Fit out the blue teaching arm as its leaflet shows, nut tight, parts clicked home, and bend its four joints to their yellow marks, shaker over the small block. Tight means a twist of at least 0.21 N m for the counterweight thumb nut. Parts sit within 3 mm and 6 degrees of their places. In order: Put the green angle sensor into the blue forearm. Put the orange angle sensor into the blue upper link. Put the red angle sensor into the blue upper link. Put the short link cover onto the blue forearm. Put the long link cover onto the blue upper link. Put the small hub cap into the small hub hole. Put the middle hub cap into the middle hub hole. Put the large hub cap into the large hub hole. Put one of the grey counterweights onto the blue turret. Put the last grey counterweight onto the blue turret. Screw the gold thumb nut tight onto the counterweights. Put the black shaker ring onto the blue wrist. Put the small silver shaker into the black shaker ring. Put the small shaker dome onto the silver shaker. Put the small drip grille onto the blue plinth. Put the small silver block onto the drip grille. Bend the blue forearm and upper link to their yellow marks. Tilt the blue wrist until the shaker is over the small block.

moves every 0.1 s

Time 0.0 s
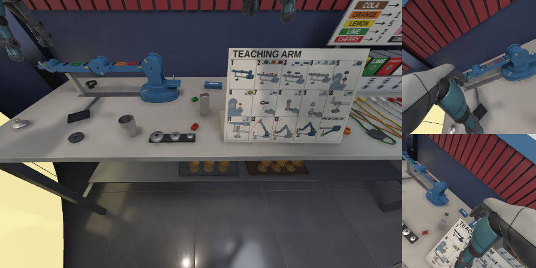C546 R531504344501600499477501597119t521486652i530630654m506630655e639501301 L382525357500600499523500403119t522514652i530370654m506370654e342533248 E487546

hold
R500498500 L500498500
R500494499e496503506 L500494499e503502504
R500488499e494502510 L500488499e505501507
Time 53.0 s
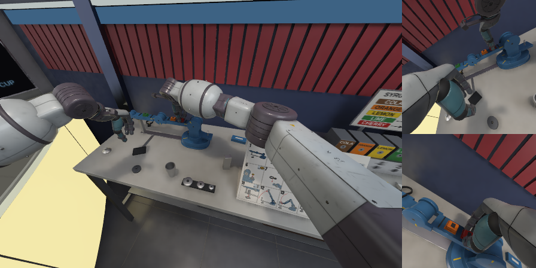C538 R465613431500600499526501596014t521538653i529572655m506574654e548557332 L411600372500600499495499400030t521468653i530417655m505417655e334563260 E503539

R501512500
R501513500
R501515500
R501516500
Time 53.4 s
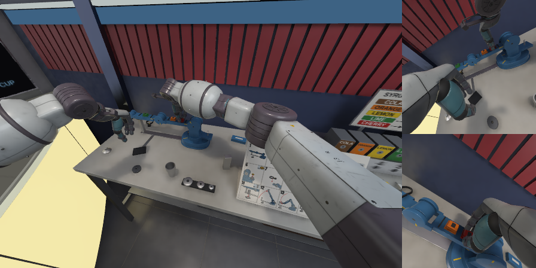C538 R465613432500600499526501597014t521538653i529572655m506573653e548557333 L411600372500600499495499400030t521468653i530417655m505417655e334563261 E503539

R501517500
R500502501499500500500
hold
hold
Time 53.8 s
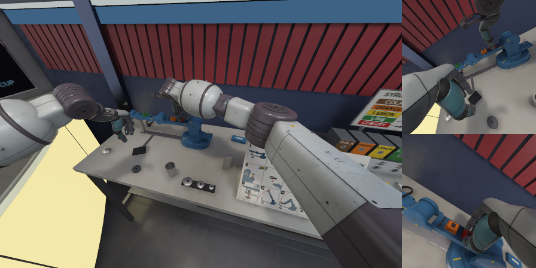C538 R465613431500600499526501597015t521537653i529571654m506573653e548557332 L411600371500600498495498400030t521468653i530417655m505417655e334563260 E503539

hold
hold
hold
R501503500t501513496i500491497m500496499 L500502501t500502500i500497500m500498500
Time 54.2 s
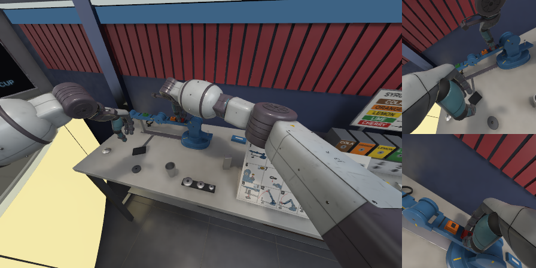C538 R465613431500600499526501597015t521537653i529572654m506573654e548557332 L411600372500600498495498400030t521468653i530417655m505417655e334563260 E503539

Rt500502500i500498500m500499500 Lt500505500i500494500m500494500
Rt500499500i500501500m500501500 Lt500508500i500491500m500491500
Lt500510500i500490500m500490500
Rt500500499i500501500m500501500 Lt500509500i500492500m500492500
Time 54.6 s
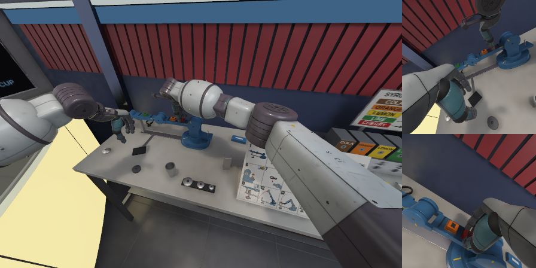C538 R465613431500600499526501597018t521535654i529573655m506575654e548557332 L411600372500600498495498400051t521477654i530406655m505406655e334563260 E503539

R501502500t500499500i500501500m500501500 Li500495500
Rt500496500i500504500m500505500
Rt500494500i500512500m500508500
Rt500496500i500513500
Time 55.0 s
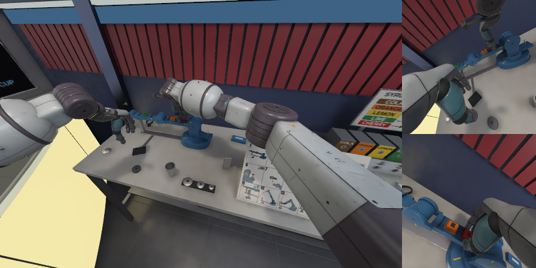C538 R466613431500600499526501597030t521531653i529581655m506581654e549557332 L411600372500600498495498400058t521481654i530403655m505403655e334563260 E503539

Rt501500500i501510500
Rt500502500i501501500
Rt500502500i500497500
Ri500497500
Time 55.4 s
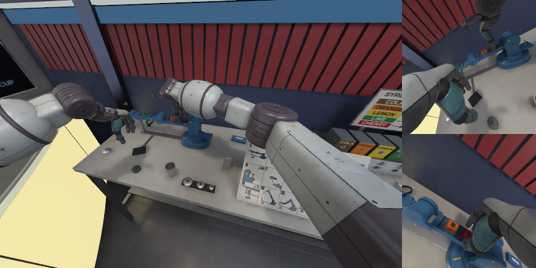C538 R466614431500600499526501597031t521532653i530584655m506583654e549557332 L411600372500600498495498400058t521481654i530403655m505403655e334563260 E503539

Rt500501500
R501497499 L505501501
R503488498 L519502504500501500500
R506481497 L534504507500502500500
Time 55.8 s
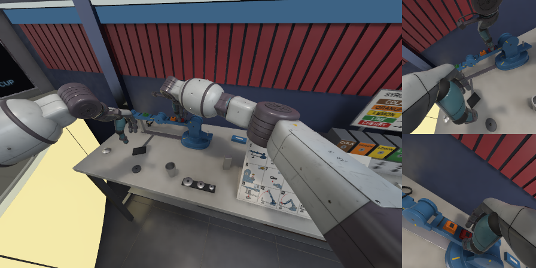C538 R466610430500600499526501597030t521533653i530583655m506583654e550556332 L416601373500600499494499400058t521481654i530403655m505403655e335564262 E503539

R512481495 L546505510500503500500
R519484492 L553506511500503500500
R527484488499499500500e535491499 L556507512500504500500e530521542
R534482484499498500500e544490497 L556506512500504501500
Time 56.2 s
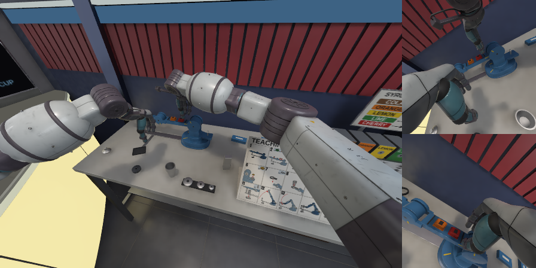C538 R475603426500600499526501597030t521533653i530583655m506583654e559553332 L437603377500600498489498401058t521481654i530403655m505403655e345573277 E503539

R542479480500498500500e552491493 L555505511500503501500
R547478477499498500500e556493490 L556506511500503500500
R550477477499498500500e556492487 L555506511500503500500
R550481476499497500500e555494485 L556507511500504500500
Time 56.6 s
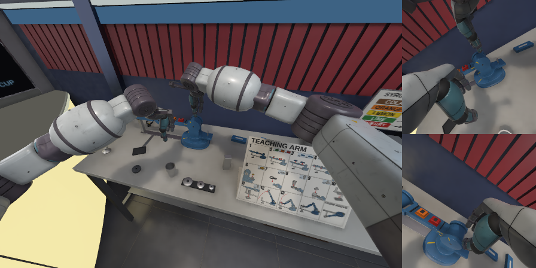C538 R494594417500600500523500597030t521533653i530583655m506583654e582550328 L459606382500600498485498401058t521481654i530403655m505403655e360581294 E503539

R550481476e554494482 L555505512501504500500
R551485475498498500500e553495480 L555506512501504500500
R551487475498498500500e552496477 L555506512501503500500
R552488476499497500500e551496474 L555507512500503500500
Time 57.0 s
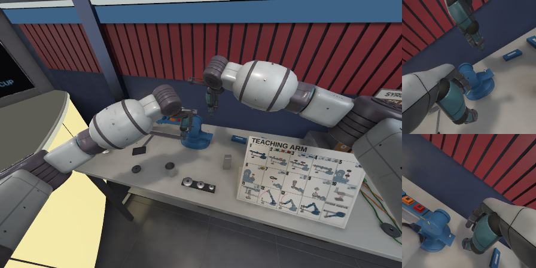C538 R515587407500600500519500598030t521533653i530583655m506583654e604548320 L482608387499600498480498402058t521481654i530403655m505403655e377585307 E503539

R553491475e550498471 L555508513500503500500
R553493475499498500500e548498468 L553510515501503500500
R553494475499498500500e546499466 L553512517501504499500
R552492475499498500500e545497464 L551512519501504499500
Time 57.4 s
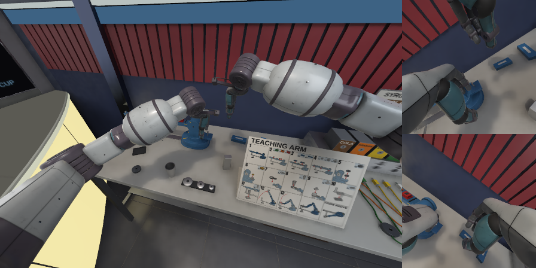C538 R536584397500600500516500599030t521533653i530583655m506583654e624547307 L504612394500600498475498403058t521481654i530403655m505403655e395587318 E503539

R552494474499498500500e543498462 L550516519501504500500
R552493475499497500500e541498460 L549518521501503500500
R553492476e539497458 L548518524501503499500
R553494475499498500500e537497456 L546522525501503499500
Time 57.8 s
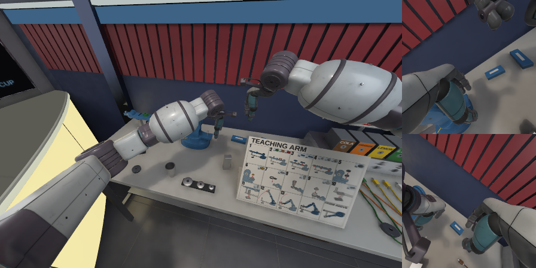C538 R558582387500600499513501599030t521533653i530583655m506583654e641546291 L524619403499600498470498405058t521481654i530403655m505403655e414589324 E503539

R552493475499498500500e535497454 L544523526501504499500
R552492475499498500500e532496453 L543523527501503499500
R552493475499498500500e530496451 L542524528501503499500
R552493475500498501500e527496450 L542525528502503500500
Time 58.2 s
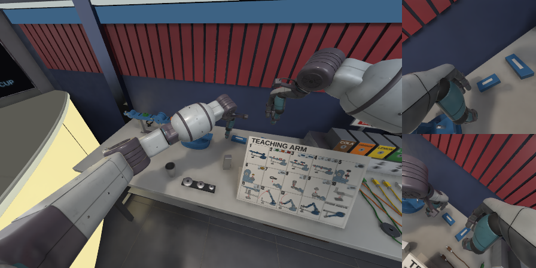C538 R579579376500600499510501599030t521533653i530583655m506583654e655545271 L542629414499600498466498406058t521481654i530403655m505403655e434589328 E503539

R552492475500498501500e525496448 L540525528502503500500
R552494475500498500500e521496450 L537524525501503499500
R551492476500498500500 L531518522502503499500
R546494477499498500500 L523516517
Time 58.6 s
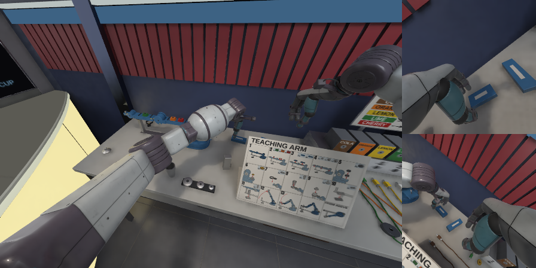C538 R600576366500600500507500600030t521533653i530583655m506583654e664543250 L557637424499600499461498408058t521481654i530403655m505403655e454586329 E503539

R539494481 L514513512502501499500
R528496487500499500500 L508512508
R514498494 L504514505
L503513503e504498500
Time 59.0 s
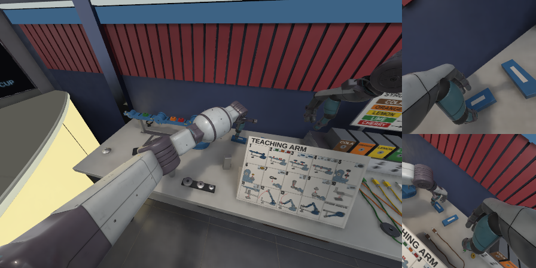C538 R610574362499600500506500600030t521533653i530583655m506583654e667542238 L561642427500600500461500408058t521481654i530403655m505403655e462586328 E503539

L501508502
hold
hold
L500500499
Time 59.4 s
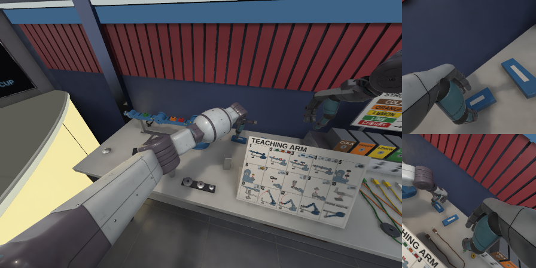C538 R610574362499600500506500600030t521533653i530583655m506583654e667542238 L561643427500600500461500408058t521481654i530403655m505403655e462586328 E503539

hold
L500501500
L504505499e502497501
R500500500 L508509497500501500500e505493502
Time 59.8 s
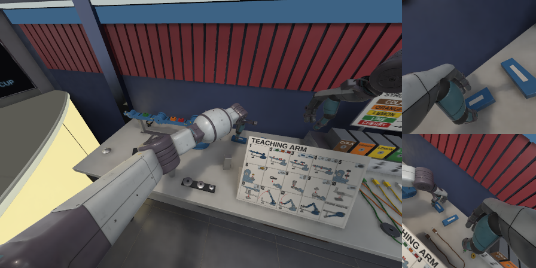C538 R610574362499600500506500600030t521533653i530583655m506583654e667542238 L562645426500600500461500408058t521481654i530403655m505403655e462585328 E503539

L510512496e506493502
L507512497e505495501
L504513498e503498500
L501512500e502499500
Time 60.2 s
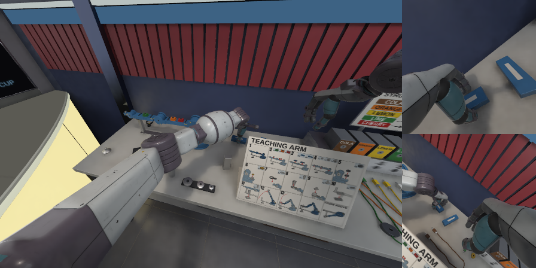C538 R610574362499600500506500600030t521533653i530583655m506583654e667542239 L564650426500600500460500408058t521481654i530403655m505403655e464583329 E503539

L500508500e501499500
hold
hold
Lt500497500i500501500m500502500
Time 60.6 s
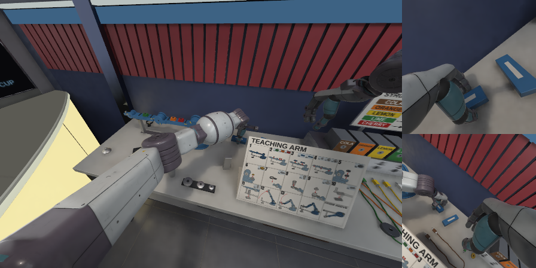C538 R610574362499600500506500600030t521533653i530583655m506583654e667542239 L564651426500600500460500408058t521481654i530403655m505403655e465583329 E503539

Lt500493500i500505500m500505500
Lm500506500
Lt500495500i500505500m500506500
Lt500496500i500506500m500506500
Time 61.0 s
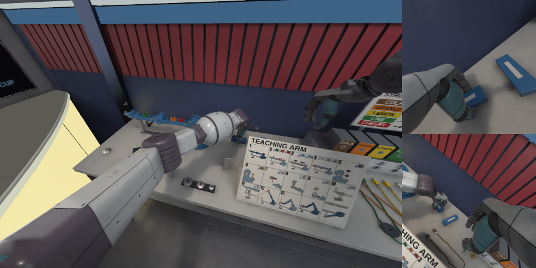C538 R610574362499600500506500600030t521533653i530583655m506583654e667542239 L564651426500600500460500408044t521474654i530409655m505410655e465583329 E503539

Lt500496500i500506500m500506500
Lt500500499i500506500m500501500
Lt500497499i500502499m500501499
Lt501490498i500505499m500503499
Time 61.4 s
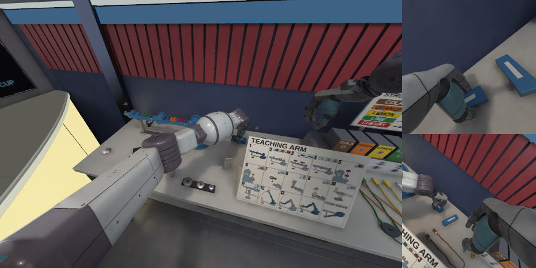C538 R610574362499600500506500600030t521533653i530583655m506583654e667542239 L564651426500600500460500408041t521474653i530413655m505413655e465583329 E503539

Lt501482497i500508498m501505498
Lt501481496i500511498m501506498
Lm500507498
hold
hold
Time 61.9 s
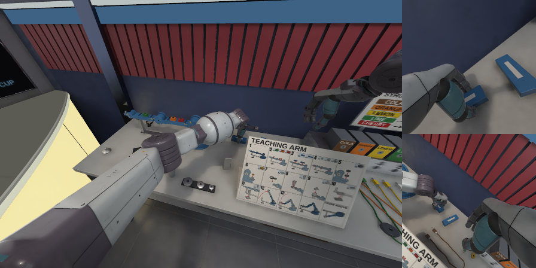C538 R610574362499600500506500600030t521533653i530583655m506583654e667542239 L564651426500600500460500408039t521472653i530413655m505413654e465583329 E503539

L497487500e493490505
L493473501e486484508
L486462503e479482510
L480462502499499500500e475484509
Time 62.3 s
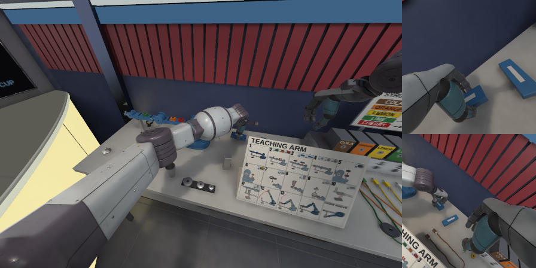C538 R610574362499600500506500600030t521533653i530583655m506583654e667542238 L562643426500600500460500408039t521472653i530413655m505413654e460578331 E503539

L473457504
L470451505499499500500
L468450505499499500500
L467452504500499500500e469478506
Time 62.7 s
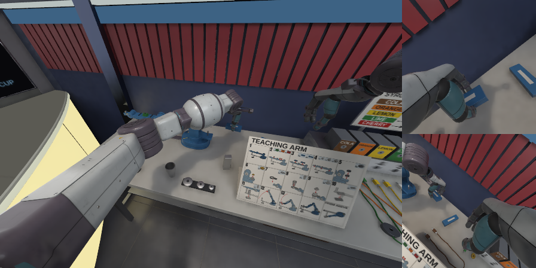C538 R610574362499600500506500600030t521533653i530583655m506583654e667542238 L550624427500600500462500408039t521472653i530413655m505413654e447571334 E503539

L465454505500499500500e468477505
L461456506499498500500
L456462506
L453467507499499500500
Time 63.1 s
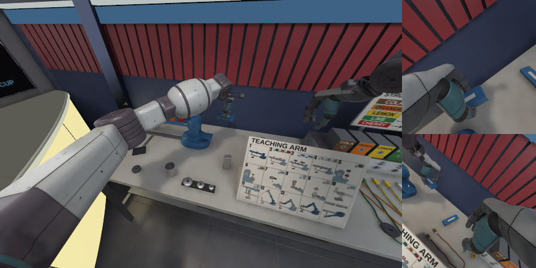C538 R610574362499600500506500600030t521533653i530583655m506583654e667542238 L534607429500600500464500407038t521472653i530413655m505413654e433563336 E503539

L449473507500499500500e462487497
L447478508500498500500e461489495
L444485508e461493493
L443493508499499500500e463498492
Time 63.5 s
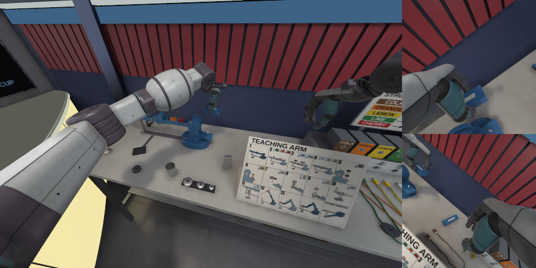C538 R610574362499600500506500600030t521533653i530583655m506583654e667542239 L513598432500600500466500406038t521472653i530413655m505413654e417560334 E503539

L443496508499499500500e463499490
L443498508499498500500e465500489
L443500507e467500488
L443500508500499500500e468500487
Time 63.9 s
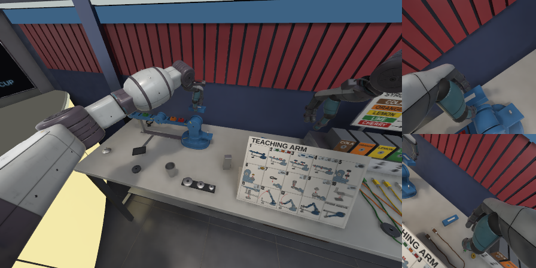C538 R610574362499600500506500600030t521533653i530583655m506583654e667542238 L489597435500600500468500405039t521472653i530413655m505413654e402560329 E503539

L443500508500499500500e469499487
L443501507
L443499508500498500500
L444499508
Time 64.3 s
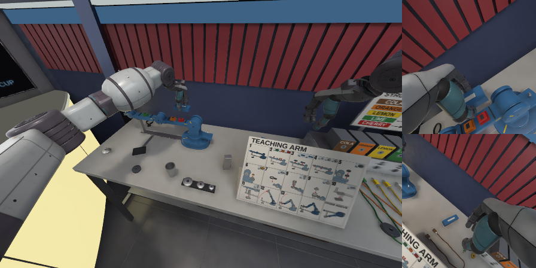C538 R610574362499600500506500600030t521533653i530583655m506583654e667542238 L466597438500600500469500405038t521472653i530413655m505413654e389560323 E503539

L443501508e476497487
L443502508499499501500
L443502508500498500500
L444505507500498500500
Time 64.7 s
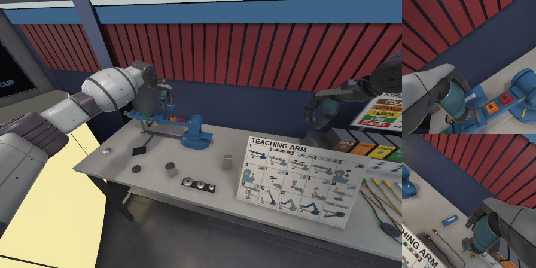C538 R610574362499600500506500600030t521533653i530583655m506583654e667542238 L442597442500600499471500404038t521472653i530413655m505413654e380559318 E503539

L443508507
L444509508500499500500e485499490
L447510507500498500500
L452510506
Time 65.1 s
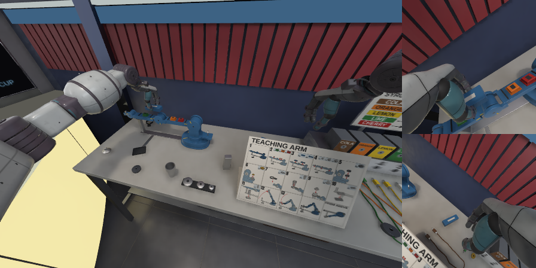C538 R610574361499600500506500600030t521533653i530583655m506583654e667542238 L419601445501600499473499404038t521472653i530413655m505413654e374560314 E503539

L462508505
L472507504
L482507503
L488507502501499501500
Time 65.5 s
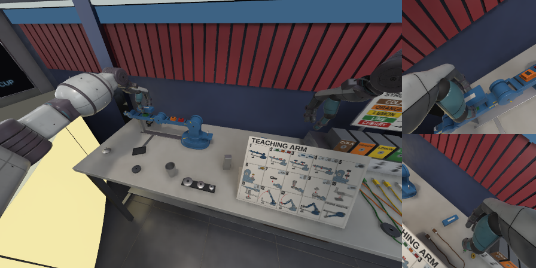C538 R610574361499600500506500600030t521533653i530583655m506583654e667542238 L406604446501600499473499404038t521472653i530413655m505413654e373561312 E503539

L493509501i500512497m501507498
L496511500
hold
L499503500
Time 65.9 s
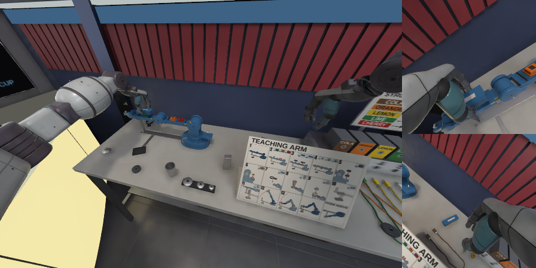C538 R610574361499600500506500600030t521533653i530583655m506583654e667542238 L404608446500600500474500403038t521472653i530413655m506413654e372563312 E503539

hold
L500500500
hold
L500502499500500499500
L499504499501501499500
